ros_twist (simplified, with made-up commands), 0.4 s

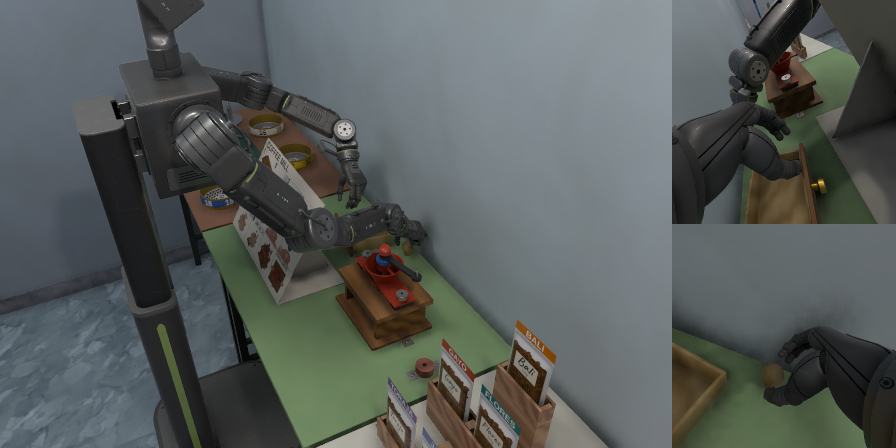R 608 -70 53, 5 34 -94, 99 -13 1, 45, tips 13 10 105, 20 69 106, 5 67 105, -8 34 55, -18 33 50. L 472 60 159, -33 -5 -94, -14 99 -1, 38, tips 13 -14 104, 20 -64 105, 5 -65 105, -8 -34 55, -18 -33 50. Base. Camera -96 -1221 1058, 32 76 -57, 91 -42 -5

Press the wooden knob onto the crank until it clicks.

right_twist: {linear: {x: 0.004, y: 0.004, z: -0.020}, angular: {x: 0.00, y: 0.00, z: 0.00}}
right_gripper: {position: 0.032}
right_thumb: {thumb_x: 0.000, thumb_y: 0.018, thumb_z: 0.000}
right_index: {index_x: 0.000, index_y: -0.019, index_z: 0.000}
right_middle: {middle_x: 0.000, middle_y: -0.031, middle_z: 0.002}
right_ring: {ring_x: 0.000, ring_y: 0.000, ring_z: 0.000}
right_little: {little_x: 0.000, little_y: 0.000, little_z: 0.000}
left_twist: {linear: {x: 0.002, y: 0.000, z: -0.001}, angular: {x: 0.00, y: 0.00, z: 0.00}}
left_gripper: {position: 0.038}
left_thumb: {thumb_x: 0.000, thumb_y: 0.000, thumb_z: 0.000}
left_index: {index_x: 0.000, index_y: 0.000, index_z: 0.000}
left_middle: {middle_x: 0.000, middle_y: 0.000, middle_z: 0.000}
left_ring: {ring_x: 0.000, ring_y: 0.000, ring_z: 0.000}
left_little: {little_x: 0.000, little_y: 0.000, little_z: 0.000}
cmd_vel: {linear: {x: 0.000, y: 0.000}, angular: {z: 0.000}}
